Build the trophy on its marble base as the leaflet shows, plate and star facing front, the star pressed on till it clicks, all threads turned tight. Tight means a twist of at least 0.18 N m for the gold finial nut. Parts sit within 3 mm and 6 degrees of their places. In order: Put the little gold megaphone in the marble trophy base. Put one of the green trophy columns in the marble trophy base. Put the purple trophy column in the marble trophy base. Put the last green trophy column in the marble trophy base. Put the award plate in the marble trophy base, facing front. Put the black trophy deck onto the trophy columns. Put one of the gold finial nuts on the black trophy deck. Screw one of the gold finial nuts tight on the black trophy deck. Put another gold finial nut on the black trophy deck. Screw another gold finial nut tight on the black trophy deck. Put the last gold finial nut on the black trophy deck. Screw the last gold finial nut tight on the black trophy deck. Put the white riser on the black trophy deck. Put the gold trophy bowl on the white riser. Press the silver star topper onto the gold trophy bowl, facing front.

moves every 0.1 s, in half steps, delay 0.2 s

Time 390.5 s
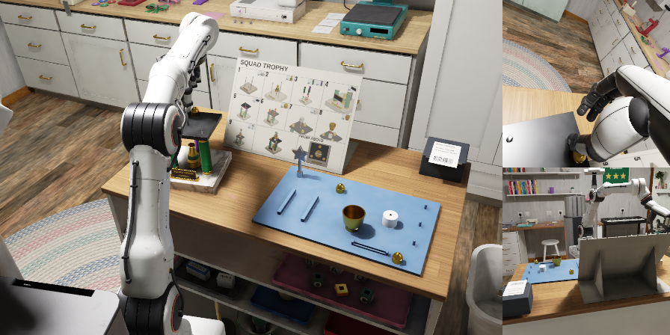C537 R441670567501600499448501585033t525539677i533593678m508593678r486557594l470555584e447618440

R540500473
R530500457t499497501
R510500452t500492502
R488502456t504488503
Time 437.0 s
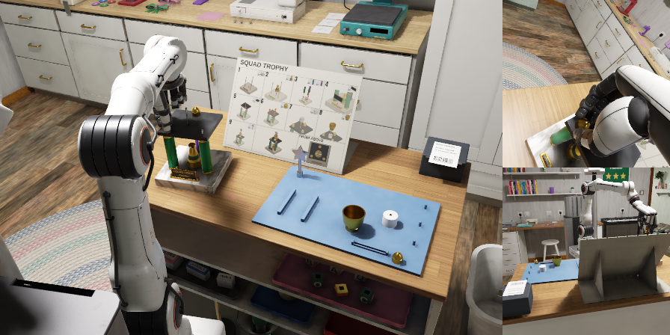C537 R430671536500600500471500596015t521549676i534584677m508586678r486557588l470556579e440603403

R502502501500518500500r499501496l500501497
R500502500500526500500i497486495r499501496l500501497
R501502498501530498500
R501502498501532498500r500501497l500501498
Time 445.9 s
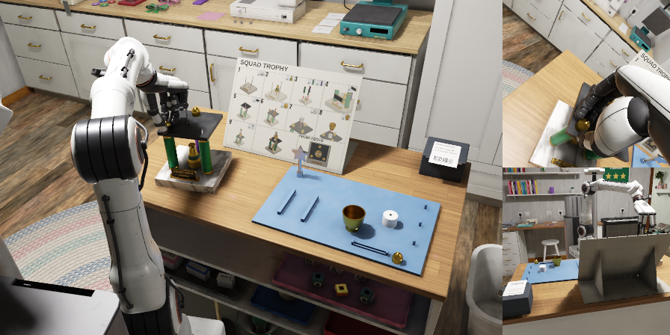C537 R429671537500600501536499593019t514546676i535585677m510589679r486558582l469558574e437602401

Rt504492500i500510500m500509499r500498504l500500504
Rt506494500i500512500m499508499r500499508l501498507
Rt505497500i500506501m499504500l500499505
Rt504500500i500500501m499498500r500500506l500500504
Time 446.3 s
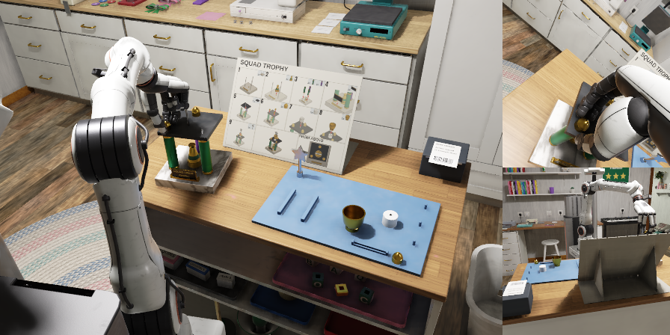C537 R430671536500600500537500593036t517539676i534594677m510597678r486557586l469557578e437602401

Rt502500500m500496500l501500502
Ri500498500r500500503l501500502
Rr500500502
Rl500499502
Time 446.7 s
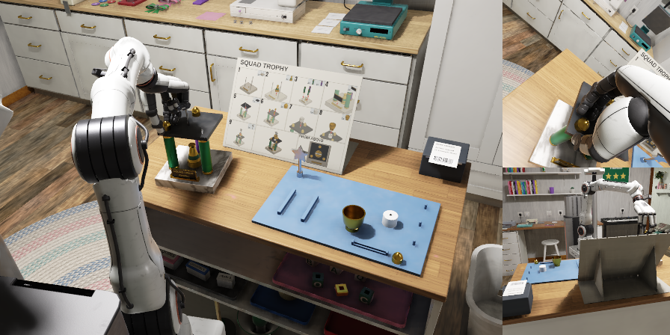C537 R430671536500600500536500593035t521539676i534594678m509595678r486557592l470557582e437602401

R500498500t500497500i500503500m500503500
R500484500
R501468498l501500501
R503448499
R507434499t501500500
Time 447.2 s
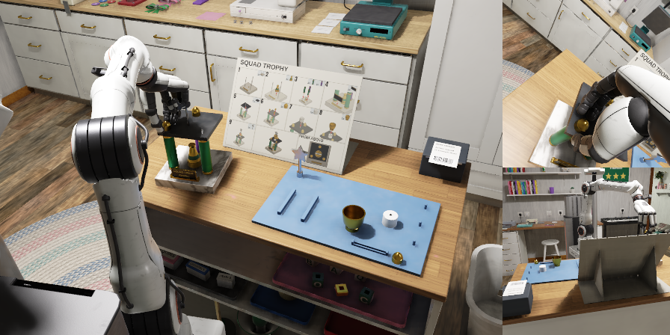C537 R429668537500600500536500593040t521536676i534597678m509597678r486557593l469556584e437602401

R526420497498504499500
R549418495498506499500
R574440494500506500500
R595468492500508500500
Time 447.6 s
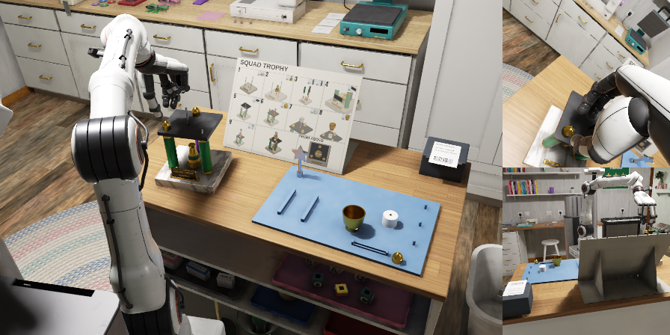C537 R433652536500600500538500592040t521536676i534597678m509597678r486557594l470556585e438602401

R606494491500508500500
R611512491500508500500
R607526489498510499500
R603532490499510497500
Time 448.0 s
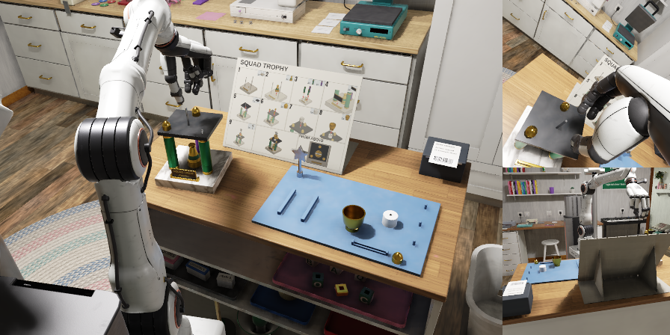C537 R454646534499600500543500590040t521536676i534597678m509598678r486557594l470556585e440602400

R604534486501510498500
R604534483501510498500
R603534481501512498500
R602536478499512497500
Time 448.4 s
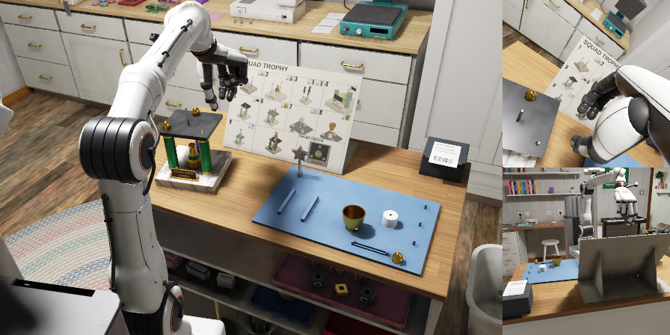C537 R477653532499600500549501587040t521536676i534597678m509598678r486557594l470556585e442602401

R602536473499512497500
R600536468501512498500
R597536465501512498500
R595534459501512498500
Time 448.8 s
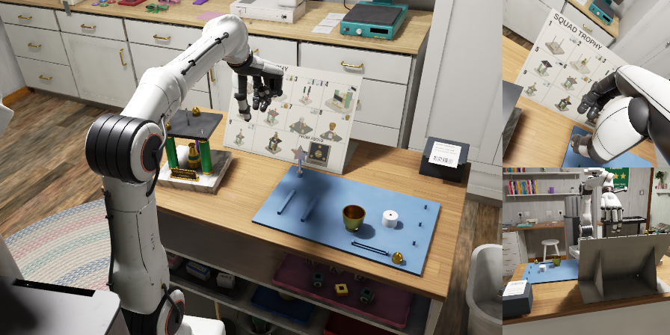C537 R500660526499600500556501583040t521536676i534597678m509598678r486557594l470556585e445603402

R592536456499512497500
R590536452499510497500
R586536446499512497500
R582536440499512497500
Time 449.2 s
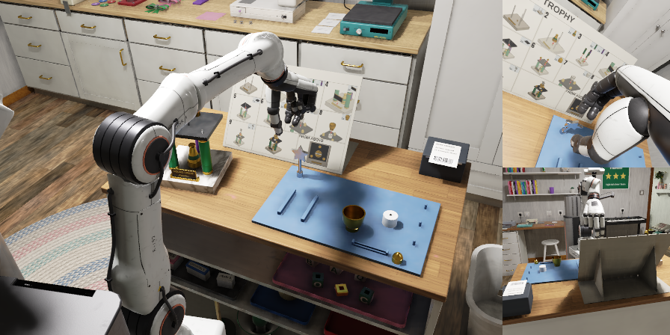C537 R521667517499600500563501577040t521536676i534597678m509598678r486557594l470556585e448603402

R580536434501512498500
R576536430501512498500
R568534424499510497500
R563534419499510497500
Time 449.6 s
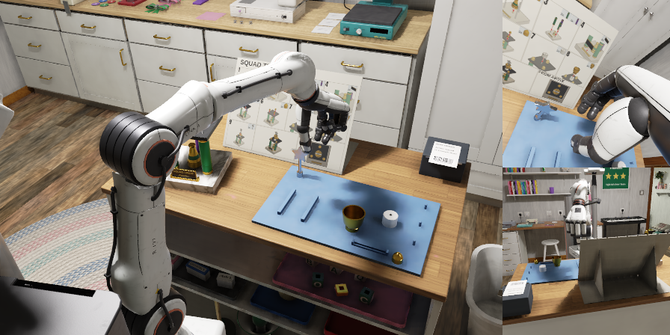C537 R539675504499600501570501572040t521536676i534597678m509598678r486557594l470556585e450603401

R559532415499512497500
R553532412499510497500
R551532409499510497500
R547532407498510499500
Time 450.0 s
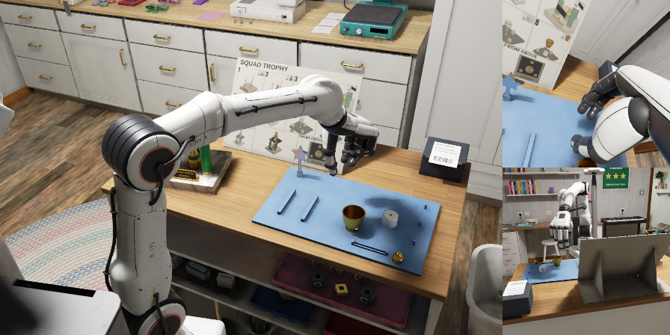C537 R553682485499600501575500566040t521536676i534597678m509598678r486557594l470556585e450603397

R547532407498510499500
R546532409498508499500
R549536408496508498500
R548538410496508498500
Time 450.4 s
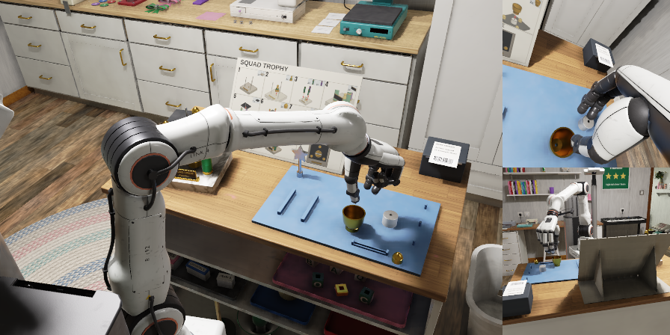C537 R564689465499600501580500561040t521536676i534597678m509598678r486557594l470556585e451603395

R545542411498508499500
R541540420498506499500
R530540441498504499500
R519536465
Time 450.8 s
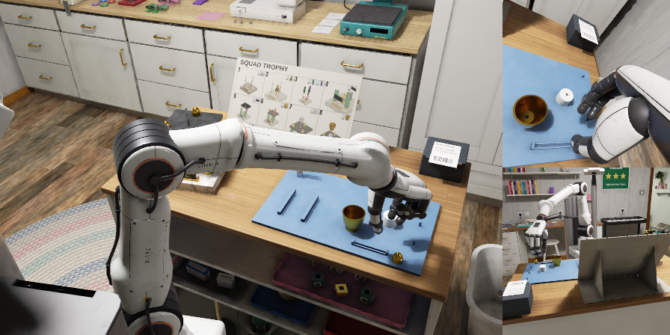C537 R575697445499600501583500556040t521536676i534597678m509597678r486557594l470556585e456603394

R507522486498502499500
R499508497
hold
hold
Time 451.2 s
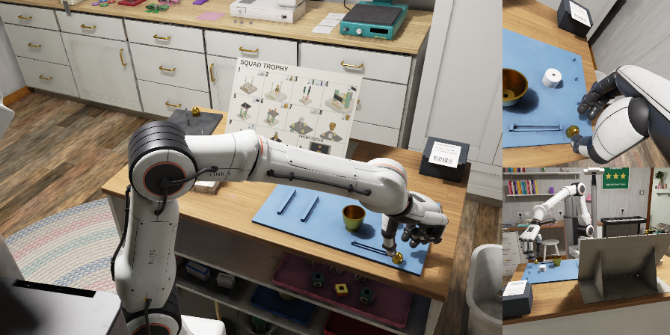C537 R578703438499600501584500555040t521536676i534597678m509598678r486557594l470556585e459604394

hold
hold
R497500501
R496500503
hold
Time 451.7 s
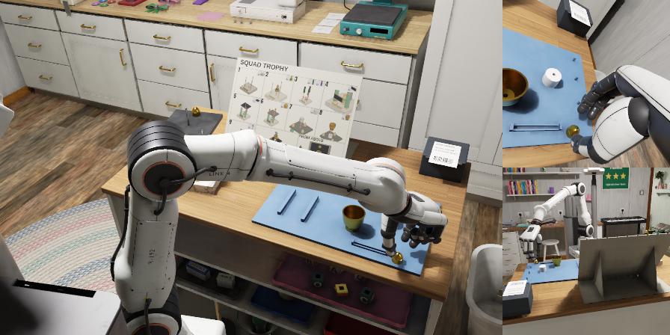C537 R578703438500600500584500555040t521536676i534597678m509598678r486557594l470556585e459604394

hold
hold
R496518498t500504500i500495500m500496500
R494536495
R494544495t500504500i500495500m500496500
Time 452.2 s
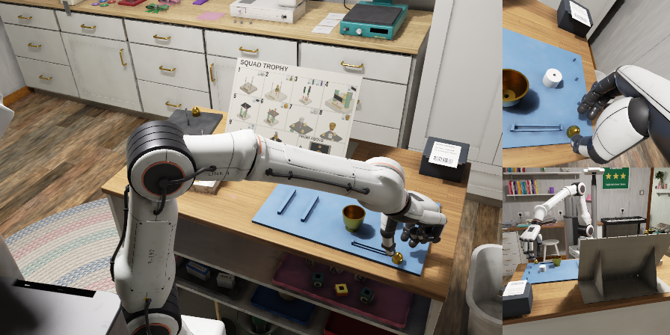C537 R578703439500600500584500555040t521536676i534597678m509597678r486557594l470556585e459604394

R497538496t500504500i500494500m500496500
R498524499i500495500m500496500
Rt500503500i500494500m500496500
Rt500503500i500494500m500495500
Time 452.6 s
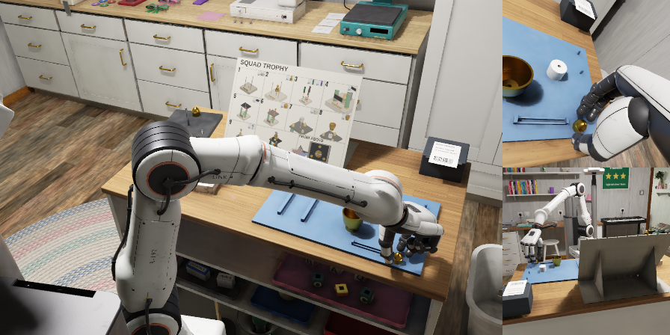C537 R577711438499600500584500555028t522541676i534590678m509592678r486557594l470556585e461605394

Rt500504500i500494500m500496500
Rt499504500i500494500m500495500
Rt500499500i499499499m500495500
Ri499500499m500499500
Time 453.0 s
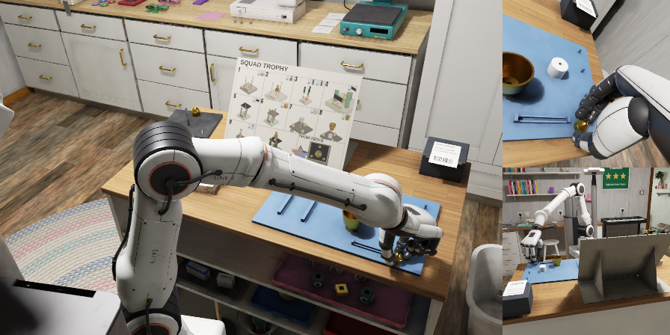C537 R577711438500600500584500555020t522544677i534584679m509586678r486557594l470556585e461604394

Rt501510497i498493498m499497498r500501499l500500499
R497500501t501519495i499490497m499495497r500500496l500500496
R497484501i499490498l501500496
R498462504t502518495i498491497m500493497r500500496l501501496
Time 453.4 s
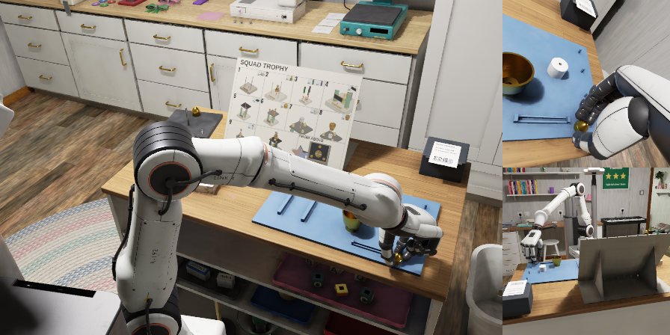C537 R577711438500600500584500555018t521544676i534583678m509584677r486557593l470556584e461604394

R496434509500496500500t502518495i498490497m500492497r500500496l501501496
R490416520500492500500t501516496i498491497r500500496
R480412537498490499500t502518495i498490497r500501496l500501497
R473416556498488499500t502520494i497489496m500490496r500501496l500501497
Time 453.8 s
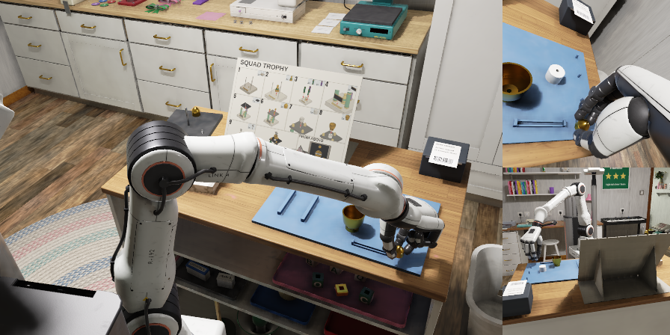C537 R577701439500600500583500556016t521547676i534581678m509585677r486557587l470557579e456603393

R464430574500488500500t502522492i497488495m500489495r499501496l500501497
R460448583501486503500t502524492r499501496l500501497
R456462592501484503500l500501497
R455472594500484500500t502523492r500502498l500501498
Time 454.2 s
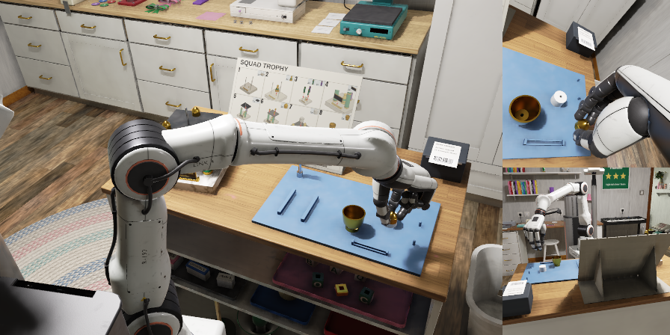C537 R571684452501600500577500563015t521547676i534581678m509585677r486558583l470558575e451603394

R452480595500484500500
R450484596502484501500
R446486594502484501500r499502499
R441486591502482501500
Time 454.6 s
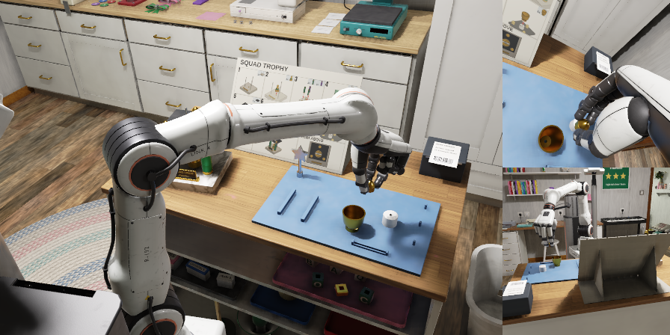C537 R561678472500600499569501572015t521547676i534581678m509585677r486559580l469559572e451603396

R436486587502482501500
R431486584502482501500
R424484579502482501500
R420484575502482501500
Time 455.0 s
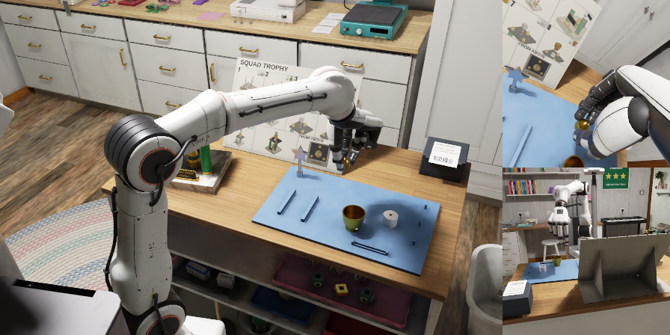C537 R546674494501600498558501582015t521547676i534581678m509585677r485561580l469559572e451603399

R416484568504480502500
R412484562502480501500
R408484553501482503500
R404484547501484503500t502520494i497489497
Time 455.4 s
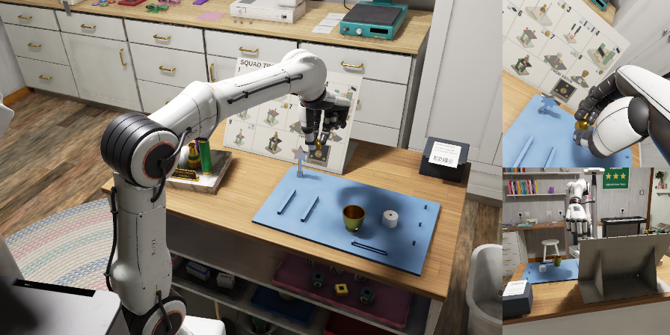C537 R530671508501600498547501588015t521547676i534581678m509585677r485561580l469559572e449603401

R399484540502482501500t502522493i497488496
R397486535502482501500t502523493m499488495
R397486526501484503500
R395486520501484503500t502523492
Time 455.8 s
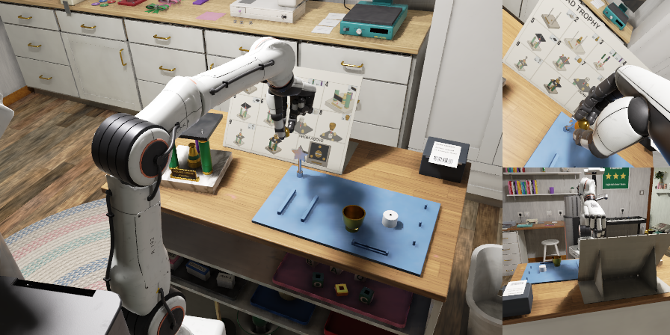C537 R509667518501600498535501594015t522547676i534581678m509585677r485561580l469559572e445602399

R391486519501484503500
R392488517501486503500
R394490518501486503500
R394492518499486502500
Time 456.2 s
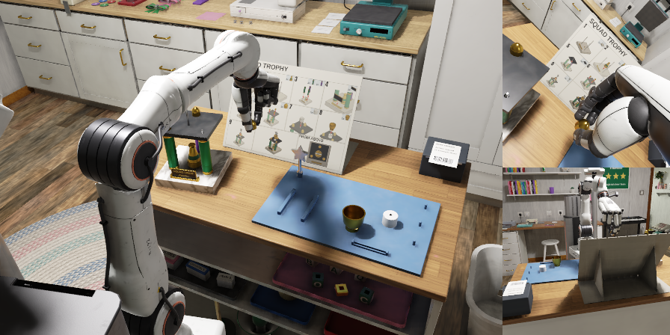C537 R486663523501600499524501597015t522547676i534581678m508585677r485561580l469559572e441602395

R396498517499488502500
R406506515501490503500
R432518512
R462526506
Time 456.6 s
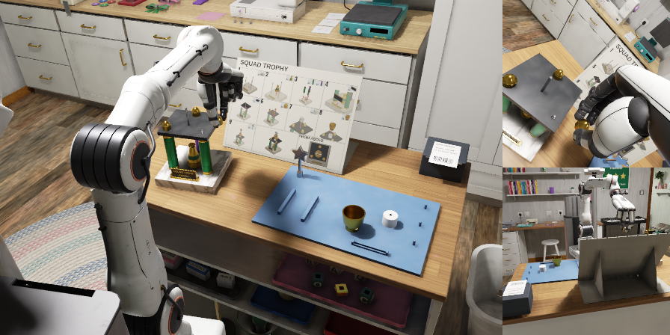C537 R461662527502600498514501599015t522547676i534581678m508585677r485561580l469559572e440602394

R484522501
Rt501520493i497489496m500490495
Rt501518495i498490497m500491496
Rt500515496i498491497m500492497
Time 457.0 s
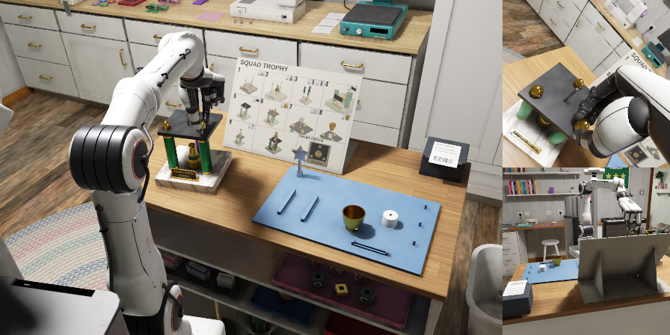C537 R456666528501600499513501599015t521547676i534581678m508585677r485561580l469559572e440602393

hold
Rt501516495
hold
R503502499
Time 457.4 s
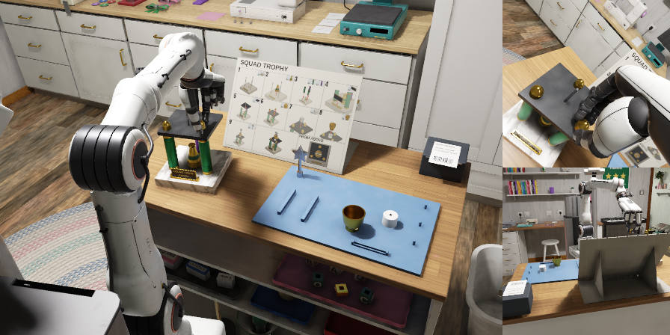C537 R456666528500600499513501599016t521546676i534581678m509585678r485561580l469559572e440602393

hold
hold
hold
R502502501501498503500
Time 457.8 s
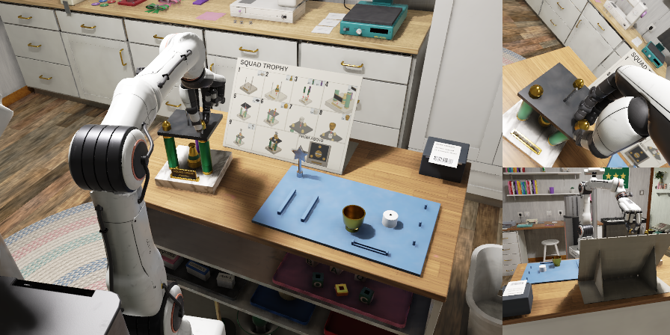C537 R456666528500600499513501599016t521546676i534581678m509585678r485561580l469559572e440602393

R503504504502498505500
R503506504500500504500
R500508500m500492496
R498508499
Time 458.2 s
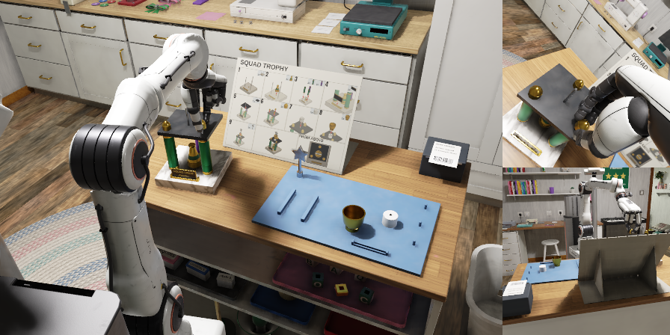C537 R456666529498600499512501599016t521546676i534581678m509585678r485561580l469559572e440602394

R498508499
R500510500i498492497
R500514500
R500514500
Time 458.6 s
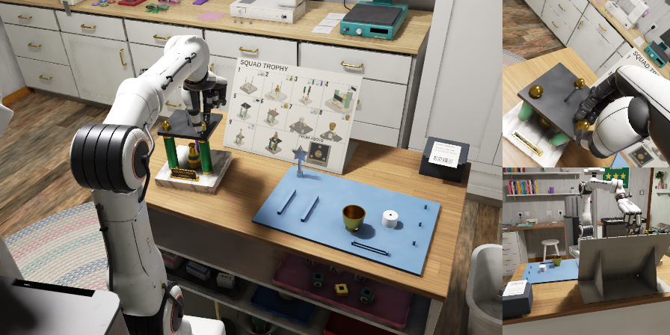C537 R456668529498600499512501599016t521546676i534581678m509585677r485561580l469559572e440602394

R500510500
hold
hold
R500504496501500498500t501509498i499496499m500496499
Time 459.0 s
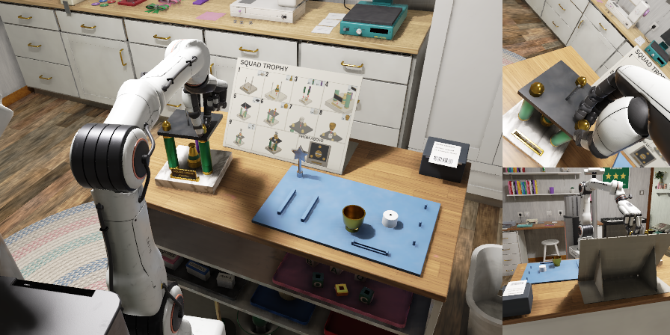C537 R456669529498600499512501599016t521546676i534581678m509585677r485561580l469559572e440602394

R500504496503500495500t500499500i500499500m500499500
R500504496i500501500m500501500
Rt500498500i500501500
Rt500498500i499502499m500502499
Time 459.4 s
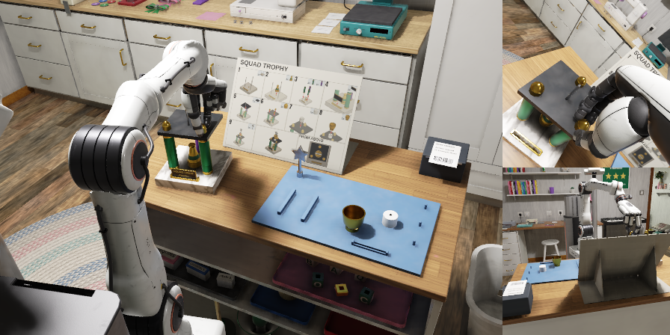C537 R456669529500600501512499599018t521545676i535582679m509586678r485561580l469559572e440602393

R501502498t500497500i499502500m500502500
Rt500495500i500511499m500507500r500500504l501498503
Rt500497500i499511499m500508500r500499506l501496505
Rm500505500r501495507l501497508
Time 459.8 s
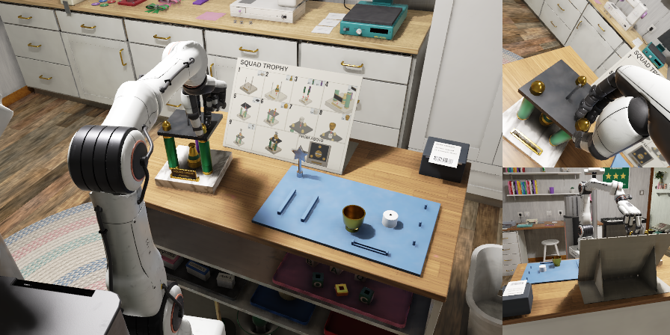C537 R456670528500600500512500599026t521542676i534587678m509590677r485561580l469559573e440602393

R498500504i500502500m500500501r500497508l500499504
R489500519i500498500r500501505l501500502
R480502537r500501505l501500502
R487504549i500499500r500500503
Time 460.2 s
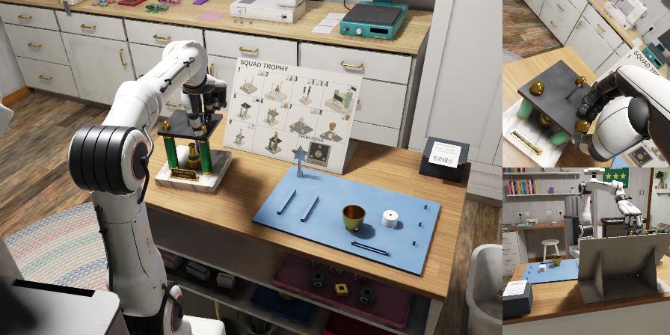C537 R455669531500600500512500599034t521539677i534594677m509593678r486558590l469556580e440602394

R502502556500500500500r500499502l500500502
R523502549t499509499r500499502l500500503
R538502532t496508499
R542500500t493505499
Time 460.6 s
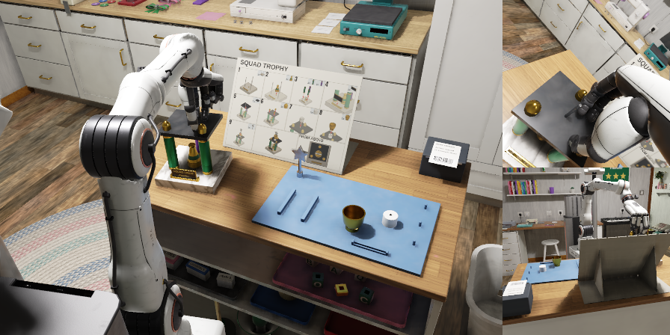C537 R455670541500600499513501599034t527538677i534593678m509593678r486557593l469556582e441603405

R531500473t498501500l501500501
R515500454t500498500
R498502448
R479504456t503492501
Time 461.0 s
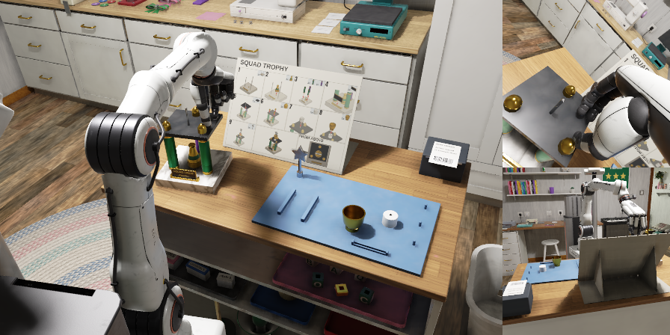C537 R462669537500600500512500599026t519546675i534593678m509593678r486557594l470555584e442603402

R464504474t505491502
R459504498t507494501
R464502520t506499501
R483502541t503502500
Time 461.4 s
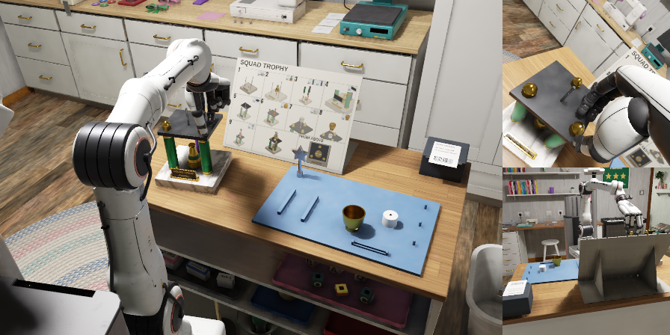C537 R456669531500600500512500599037t521535677i534593678m509593678r486557594l470555584e440602396

R500504551t501504500
R522504546t499507499
R535502533t496508499
R539500501t494505499
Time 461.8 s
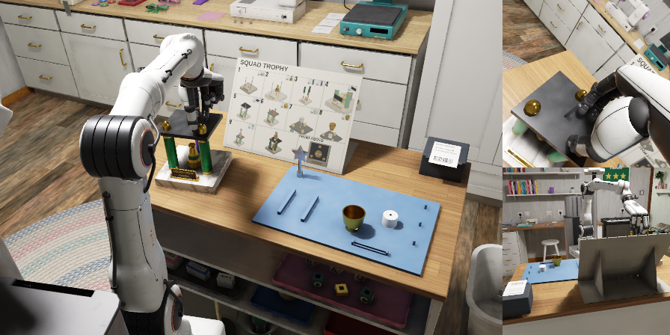C537 R455669541500600499513501599036t528537678i534593678m509593678r486557594l470555584e441603405

R531502473t496502499
R515500454t498499500
R499502446t498495501
R480502455t500491502
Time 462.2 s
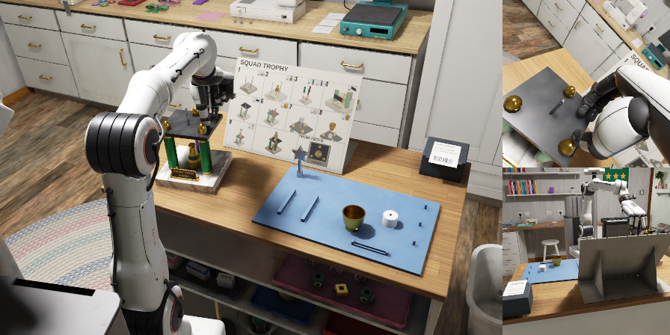C537 R462669537500600500512500599024t520548675i534593678m509593678r486557594l470555584e442603402

R465504472t503489502
R459506498t506492502
R464504520t506497501
R483504541t504501500
